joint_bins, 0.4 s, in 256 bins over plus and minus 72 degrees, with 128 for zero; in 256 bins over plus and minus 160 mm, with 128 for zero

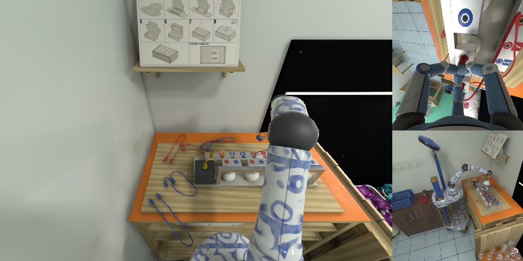R joints 13 37 -12 76 -10 80 11, 492 -232 1052, -31 -19 -93, 83 -52 -17, 0, tips 0 -6 133, 5 4 132, -7 5 134. Torso joints 572. Base. Head 0 40. Camera 23 152 1606, 77 0 -64, 0 -100 0

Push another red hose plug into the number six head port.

128 127 128 128 128 129 128 40 128 114 131 143 137 132 115 136 132 128 128 128 128 128 128
